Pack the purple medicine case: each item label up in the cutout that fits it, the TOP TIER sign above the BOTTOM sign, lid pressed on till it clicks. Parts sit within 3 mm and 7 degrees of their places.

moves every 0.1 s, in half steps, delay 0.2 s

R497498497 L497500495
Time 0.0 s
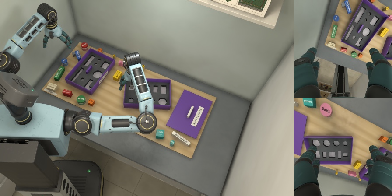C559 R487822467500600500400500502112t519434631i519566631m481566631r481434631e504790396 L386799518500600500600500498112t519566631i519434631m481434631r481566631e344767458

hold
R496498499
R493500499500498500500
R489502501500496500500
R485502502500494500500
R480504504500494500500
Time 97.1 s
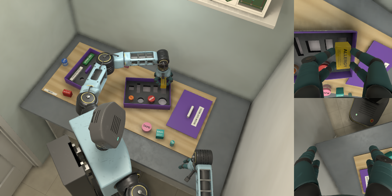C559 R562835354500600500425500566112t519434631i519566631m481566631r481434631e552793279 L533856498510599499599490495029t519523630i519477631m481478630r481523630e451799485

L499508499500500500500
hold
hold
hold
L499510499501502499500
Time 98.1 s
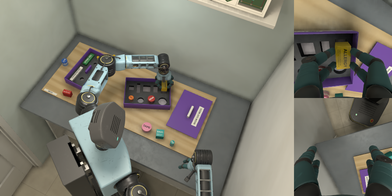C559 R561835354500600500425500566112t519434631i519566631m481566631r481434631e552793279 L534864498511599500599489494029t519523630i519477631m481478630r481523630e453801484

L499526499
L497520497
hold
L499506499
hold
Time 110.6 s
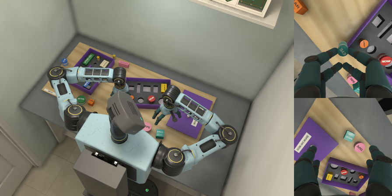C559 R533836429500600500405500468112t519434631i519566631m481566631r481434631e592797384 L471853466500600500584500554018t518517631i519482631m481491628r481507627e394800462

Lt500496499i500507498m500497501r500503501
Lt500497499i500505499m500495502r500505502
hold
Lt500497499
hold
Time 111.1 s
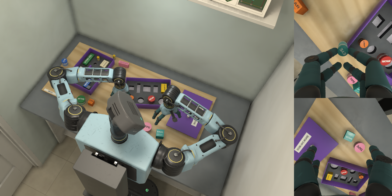C559 R533836429500600500405500468112t519434631i519566631m481566631r481434631e592797384 L471853466500600500584500554019t518517631i519482631m481489629r481509628e394800462

Lt500498499i500505498m500499500r500501500
L493492502m500499500r500501500
L485484508t500497499
L462478525t500494498i500508497m500503498r500497498
L435476543t500491497i500513496m500508497r500492497
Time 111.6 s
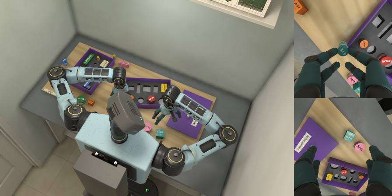C559 R533836429500600500405500468112t519434631i519566631m481566631r481434631e592797384 L470852467500600500584500554020t518518631i519482631m481485630r481513630e394800462

L409478561m500508497r500492497
L392482573500502500500i500514496
L384488576i500513496m500502499r500498499
L381492579t500494498i500511496m500499500r500501500
L380496581t500495499i500509497m500498501r500502501
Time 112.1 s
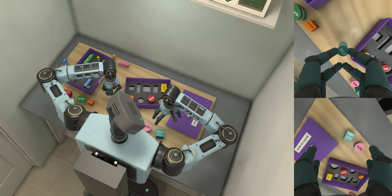C559 R533836429500600500405500468112t519434631i519566631m481566631r481434631e592797384 L458848475500600500584500554018t518517631i519483631m481492628r481506627e384796456

L380500581i500508497m500497501r500503501
L380504581501502501500t500496499i500507497m500497501r500503501
L381506579i500506498m500497501r500503501
L381510579t500496499m500497501r500503501
L383514578t500495499i500507498m500499501r500501501
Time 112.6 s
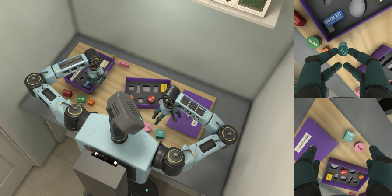C559 R533836429500600500405500468112t519434631i519566631m481566631r481434631e592797383 L433848493501600499585500553019t518518631i519482631m481489628r481509628e373793447

L392520573t500494498i500509497m500502500r500499500
L407528562r500498499
L435532543t500495499i500508498m500501500r500499500
L463536523t500496499i500506498m500498500r500501500
L485528508501502501500t500497499i500505498m500496501r500503501
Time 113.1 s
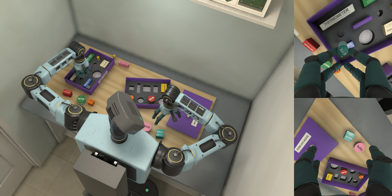C559 R533836429500600500405500468112t519434631i519566631m481566631r481434631e592797384 L412852507501600499585500553019t518517631i519482631m481489629r481509629e370792443

Lt500498499i500504499m500496501r500504501
Lm500496501
L501500499501500501500t500497499i500506498m500499500r500501500
Lt500493498i500511496m500505498r500495498
Lt500491497i500514495m500509497r500491497
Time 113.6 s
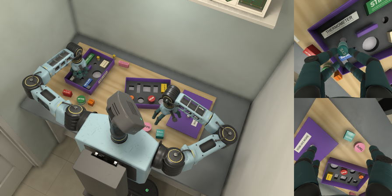C559 R533836429500600500405500468112t519434631i519566631m481566631r481434631e592797384 L409856510500600500585500552020t518518631i519482631m481486630r481512629e371793444

Li500514495
L501508499i500513496r500495499
L503520500500500503500t500494498i500511497m500500501r500501500
L501534501t500495499i500508498m500497502r500503502
L501542501t500496499i500506498m500495502r500505502
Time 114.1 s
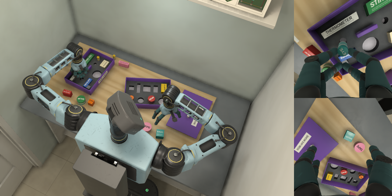C559 R533836429500600500405500468112t519434631i519566631m481566631r481434631e592797384 L409857510500600500585500552018t518517631i519482631m481492628r481506627e371793444

L501542499t500497499i500505498m500495501r500505502
L501538496t500498499i500504499m500495501r500505501
L501530496m500496501r500504501
L500526497
L500524497t500495499i500509497m500503499r500497499
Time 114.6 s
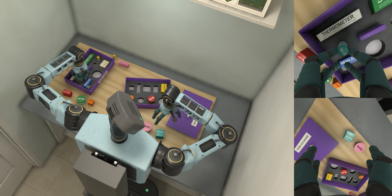C559 R533836429500600500405500468112t519434631i519566631m481566631r481434631e592797384 L409865510499600500585501552020t518517631i519482631m481486630r481512630e372795445

L500522497t500492498i500514496m500508497r500492497
L501516499t500491497i500514495m500509496r500491496
Lt500492498i500512496m500505498r500495498
Lt500494498i500509497m500499500r500501500
Lt500496499i500506498m500496502r500505502
